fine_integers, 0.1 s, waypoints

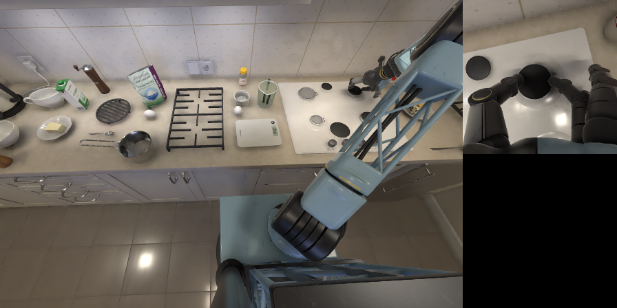R 776 -565 49, 50 -11 -86, -27 -96 -4, 48, tips 0 -44 175, 30 100 175, 0 27 178, -30 99 175. Base. Camera 6 199 713, 49 -2 -87, -5 -100 0
77571,-56528,4919,29630,-4246,8296,4812,0,-4423,17488,3034,9965,17474,0,2720,17795,-3034,9936,17487,0,0,0

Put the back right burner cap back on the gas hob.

77578,-57063,4376,29688,-4056,8333,3321,0,-1729,16781,3034,9938,17488,0,-1513,15623,-3034,9902,17505,-1,0,-2
